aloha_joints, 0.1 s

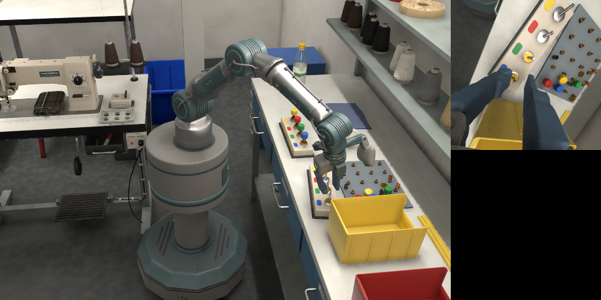R joints 42 40 71 16 71 18, 557 -381 99, 14 22 -97, 89 39 22, 27. Torso joints 14. Camera 357 -1580 1025, -10 82 -56, 99 12 0
[0.725, 0.704, 1.247, 0.275, 1.246, 0.317, 0.30, 0.014]

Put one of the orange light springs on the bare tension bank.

[0.692, 0.715, 1.197, 0.285, 1.266, 0.470, 0.30, 0.014]
